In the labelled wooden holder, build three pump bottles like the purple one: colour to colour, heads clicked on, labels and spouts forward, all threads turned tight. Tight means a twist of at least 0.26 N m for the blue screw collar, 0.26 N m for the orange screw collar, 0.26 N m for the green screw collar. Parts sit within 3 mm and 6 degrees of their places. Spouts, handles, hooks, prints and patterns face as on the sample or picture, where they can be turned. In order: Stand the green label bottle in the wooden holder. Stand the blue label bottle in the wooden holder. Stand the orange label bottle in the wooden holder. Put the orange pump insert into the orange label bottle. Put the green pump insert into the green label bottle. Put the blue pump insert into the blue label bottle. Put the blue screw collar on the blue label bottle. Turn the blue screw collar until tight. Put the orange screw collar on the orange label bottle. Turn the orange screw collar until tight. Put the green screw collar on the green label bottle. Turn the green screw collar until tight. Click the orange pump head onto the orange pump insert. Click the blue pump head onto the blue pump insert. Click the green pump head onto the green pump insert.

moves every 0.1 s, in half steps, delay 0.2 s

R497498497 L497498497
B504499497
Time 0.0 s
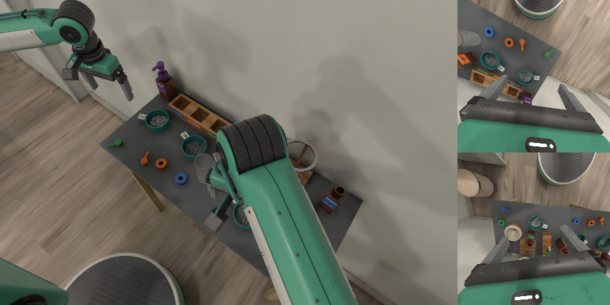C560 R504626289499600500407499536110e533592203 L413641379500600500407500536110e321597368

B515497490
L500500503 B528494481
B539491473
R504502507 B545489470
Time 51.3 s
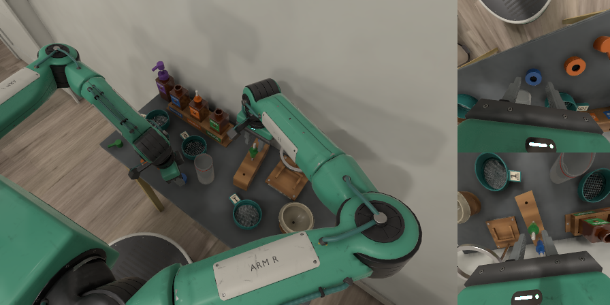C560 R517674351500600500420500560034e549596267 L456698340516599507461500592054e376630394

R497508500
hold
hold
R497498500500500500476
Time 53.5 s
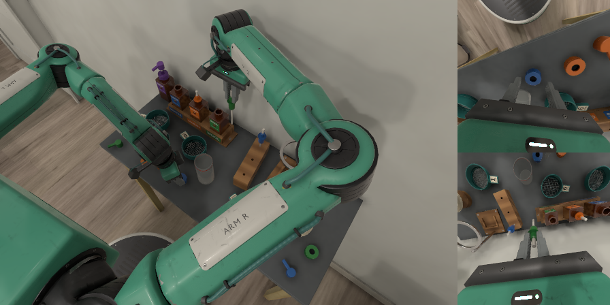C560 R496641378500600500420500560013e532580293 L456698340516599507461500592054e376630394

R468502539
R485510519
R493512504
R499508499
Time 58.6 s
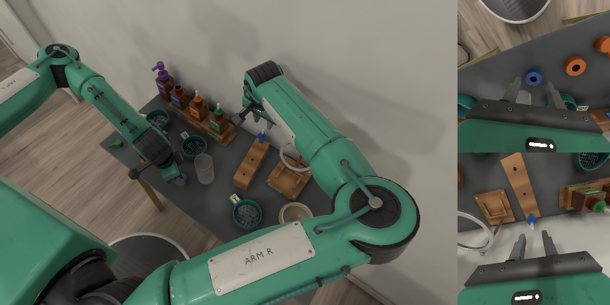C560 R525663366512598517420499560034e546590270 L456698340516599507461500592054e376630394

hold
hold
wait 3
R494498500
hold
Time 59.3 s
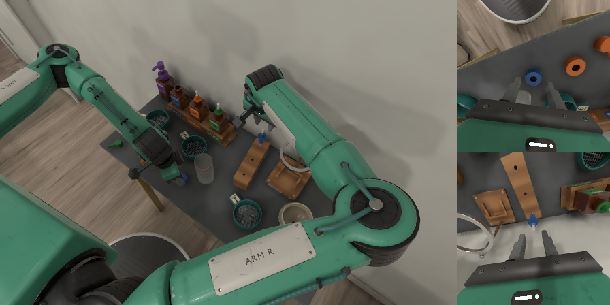C560 R525664365512598517420500560034e546590270 L456698340516599507461500592054e376630394

R497498500
hold
hold
R496514499
R496532499499500499500
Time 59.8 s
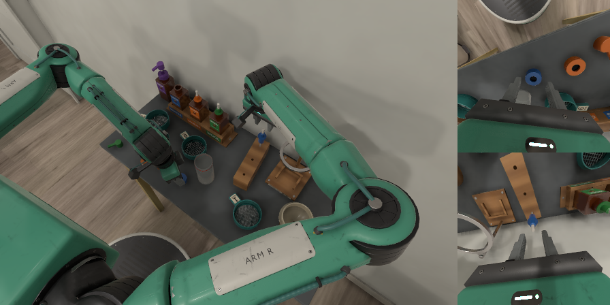C560 R525664366512598517420500560034e546590270 L456698340516599507461500592054e376630394

R496544499
R499544499
R497536497
R496522499
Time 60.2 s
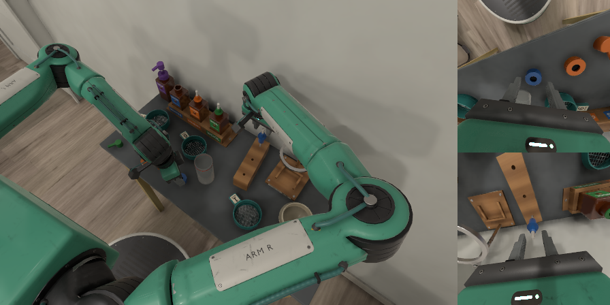C560 R525673365513598516420500560034e547594272 L456698340516599507461500592054e376630394

R496508499
hold
R499498499500500500476
hold
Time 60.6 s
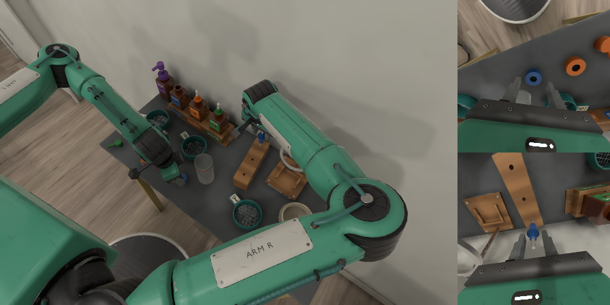C560 R524676365513598516420500560034e547595272 L456698340516599507461500592054e376630394

hold
hold
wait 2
R497474500e496486501
R497448500e496476496
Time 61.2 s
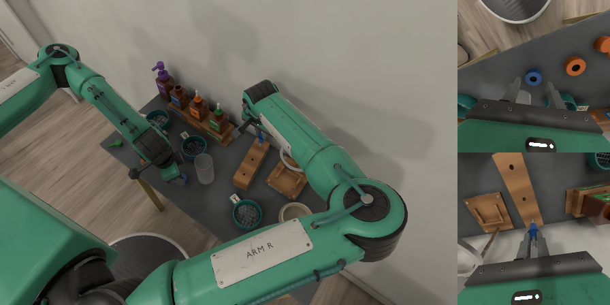C560 R525676365513598516420500560013e547595272 L456698340516599507461500592054e376630394

R496420499e494468494
R496400499e494462489
R496388501e491460492
R492392503e487458499
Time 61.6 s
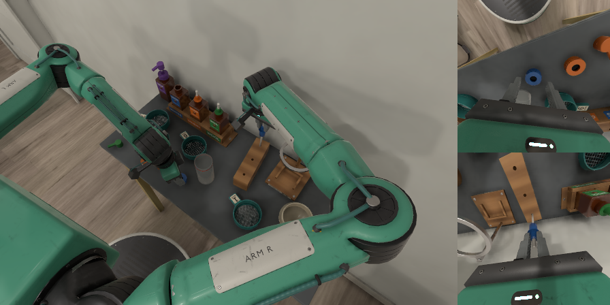C560 R524660365513598517420500560013e546588270 L456698340516599507461500592054e376630394

R479402513
R465416522
R449432532
R435448540
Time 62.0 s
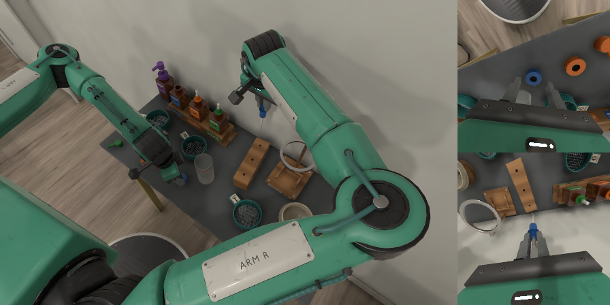C560 R521639368513598516420500560013e542579271 L456698340516599507461500592054e376630394

R420464550e455474568
R409478559e447478577
R402488563e440486584
R400494565e437492584
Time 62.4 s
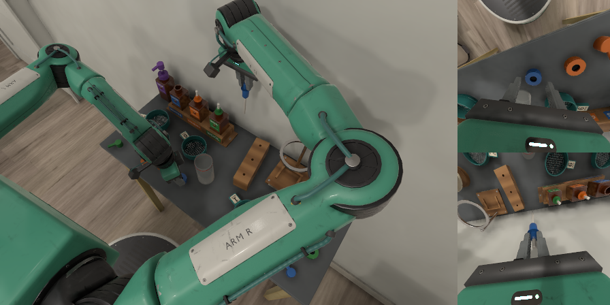C560 R502630381513598516420501560013e533573285 L456698340516599507461500592054e376630394

R400494565e432496584
R400494565e427500580
R399496563e422504577
R400496565e416508574
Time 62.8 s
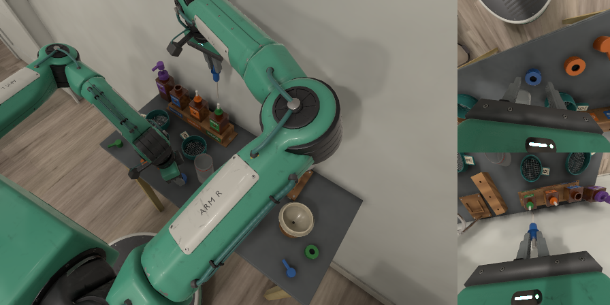C560 R480629396513598516420501560013e518571303 L456698340516599507461500592054e376630394

R402502563e413516572
R404508560e410522569
R419522552e421528557
R434534542e437532545
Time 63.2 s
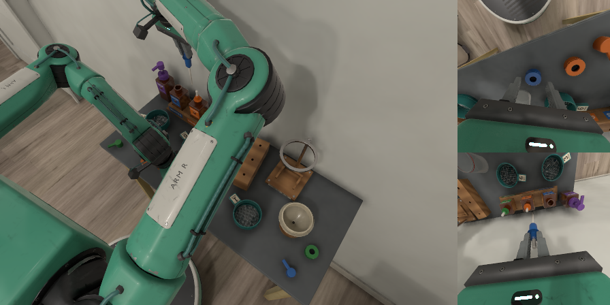C560 R459631411513598515420501560013e499574319 L456698340516598507461500592054e376630394

R459540524e461530532
R480540512e482528519
R494530503e494520509
R499520499
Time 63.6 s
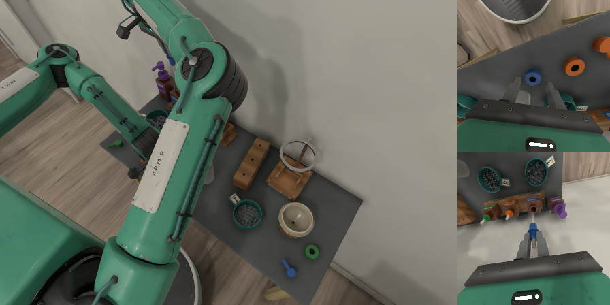C560 R452640416513598516420501560013e490579326 L456698340516598506461500592054e376630394

R501508496
hold
R500498497
hold
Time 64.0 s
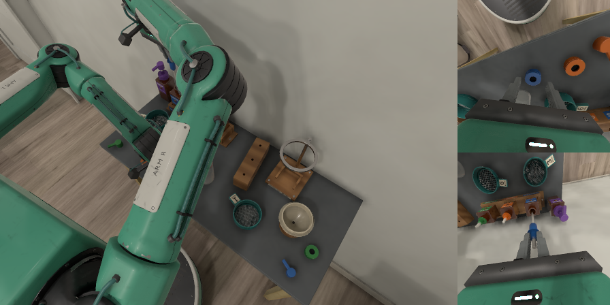C560 R452642416513598516420501560013e490580326 L456698340516598507461500592054e376630394

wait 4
R503498494
hold
hold
hold
R500522497501500501500
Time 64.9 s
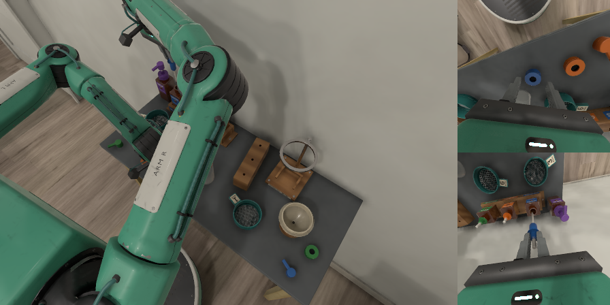C560 R452642416513598516420501560013e490580326 L456698340516598507461500592054e376630394

R500548497
R501572499
R500584497
R500578497
